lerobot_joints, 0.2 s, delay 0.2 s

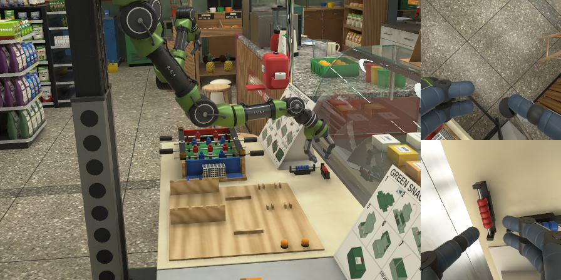R joints -11 26 67 -15 -43 -151, 727 -103 881, 20 10 -97, -97 16 -19, 28, tips 0 -23 145, 12 22 146, -12 22 147. L joints 65 27 121 2 -103 150, 266 706 1168, -22 26 -94, 76 65 0, 36, tips 0 27 129, 12 -26 130, -12 -26 131. Torso joints 688. Base. Camera 190 -1918 1559, 6 95 -31, 100 -8 -4
{"right_j1.pos": -11.3, "right_j2.pos": 25.7, "right_j3.pos": 66.9, "right_j4.pos": -15.2, "right_j5.pos": -43.0, "right_j6.pos": -151.0, "right_grip.pos": 22, "right_thumb_x.pos": 0.0, "right_thumb_y.pos": -22.8, "right_thumb_z.pos": 145.3, "right_index_x.pos": 11.5, "right_index_y.pos": 22.3, "right_index_z.pos": 146.4, "right_middle_x.pos": -11.5, "right_middle_y.pos": 22.4, "right_middle_z.pos": 146.7, "left_j1.pos": 64.9, "left_j2.pos": 26.7, "left_j3.pos": 120.7, "left_j4.pos": 1.8, "left_j5.pos": -103.2, "left_j6.pos": 149.6, "left_grip.pos": 29, "left_thumb_x.pos": 0.0, "left_thumb_y.pos": 27.4, "left_thumb_z.pos": 129.2, "left_index_x.pos": 11.5, "left_index_y.pos": -25.8, "left_index_z.pos": 130.4, "left_middle_x.pos": -11.5, "left_middle_y.pos": -25.8, "left_middle_z.pos": 130.7, "t1.pos": 687.5, "forward.pos": 0.0, "left.pos": 0.0, "turn_left.pos": 0.0}

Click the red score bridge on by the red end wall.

{"right_j1.pos": -12.9, "right_j2.pos": 26.6, "right_j3.pos": 62.8, "right_j4.pos": -21.0, "right_j5.pos": -38.6, "right_j6.pos": -153.6, "right_grip.pos": 22, "right_thumb_x.pos": 0.0, "right_thumb_y.pos": -22.5, "right_thumb_z.pos": 145.3, "right_index_x.pos": 11.5, "right_index_y.pos": 22.4, "right_index_z.pos": 146.4, "right_middle_x.pos": -11.5, "right_middle_y.pos": 22.0, "right_middle_z.pos": 146.1, "left_j1.pos": 64.9, "left_j2.pos": 26.7, "left_j3.pos": 120.8, "left_j4.pos": 1.8, "left_j5.pos": -103.3, "left_j6.pos": 149.6, "left_grip.pos": 28, "left_thumb_x.pos": 0.0, "left_thumb_y.pos": 27.5, "left_thumb_z.pos": 129.1, "left_index_x.pos": 11.5, "left_index_y.pos": -25.9, "left_index_z.pos": 130.3, "left_middle_x.pos": -11.5, "left_middle_y.pos": -25.8, "left_middle_z.pos": 130.0, "t1.pos": 687.5, "forward.pos": -0.2, "left.pos": 0.0, "turn_left.pos": 0.0}
